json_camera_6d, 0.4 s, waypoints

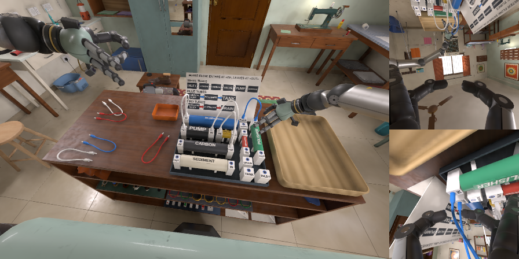R 348 -70 734, -52 17 84, -54 70 -48, 25, tips 0 -22 129, 23 101 131, 0 20 130, -23 103 129. L -185 -220 400, 96 2 26, -11 -87 49, 24, tips 0 22 129, 23 -102 130, 0 -19 131, -23 -101 131. Base. Head 6 50. Camera 1474, 0 -63 -77
{"right": {"position": [0.348, -0.070, 0.734], "rotation": [0.663, 0.698, 0.270, -0.536, 0.695, -0.479], "gripper": 0.025, "thumb": [0.000, -0.022, 0.129], "index": [0.023, 0.101, 0.131], "middle": [0.000, 0.020, 0.130], "ring": [-0.023, 0.103, 0.129]}, "left": {"position": [-0.185, -0.220, 0.400], "rotation": [-0.240, 0.500, 0.832, -0.111, -0.866, 0.488], "gripper": 0.024, "thumb": [0.000, 0.022, 0.129], "index": [0.023, -0.102, 0.130], "middle": [0.000, -0.019, 0.131], "ring": [-0.023, -0.101, 0.131]}, "base": [0.000, 0.000, 0.000], "head": [0.098, 0.881]}

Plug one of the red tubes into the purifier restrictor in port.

{"right": {"position": [0.385, -0.120, 0.630], "rotation": [0.663, 0.700, 0.266, -0.533, 0.691, -0.488], "gripper": 0.024, "thumb": [0.000, -0.022, 0.129], "index": [0.023, 0.103, 0.128], "middle": [0.000, 0.020, 0.130], "ring": [-0.023, 0.103, 0.129]}, "left": {"position": [-0.175, -0.205, 0.417], "rotation": [-0.384, 0.088, 0.919, 0.003, -0.995, 0.097], "gripper": 0.024, "thumb": [0.000, 0.022, 0.129], "index": [0.023, -0.103, 0.129], "middle": [0.000, -0.020, 0.131], "ring": [-0.023, -0.103, 0.128]}, "base": [0.000, 0.000, 0.000], "head": [0.097, 0.881]}
